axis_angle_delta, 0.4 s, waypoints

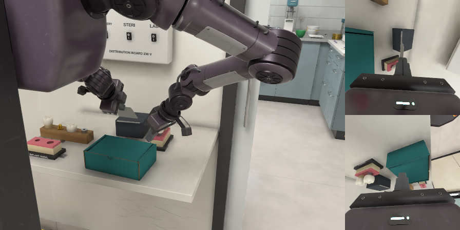R 423 -109 122, 19 54 -82, -94 34 0, 0. L 508 34 185, 76 4 -65, 65 3 76, 0. Base. Camera -463 -454 582, 89 27 -37, 30 -95 2

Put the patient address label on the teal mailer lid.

right position: 0.0 0.0 0.0
left position: -8.6 -2.7 -0.9; rotation: 0.09 0.26 -0.96 4.0
base: 0.0 0.0 0.0
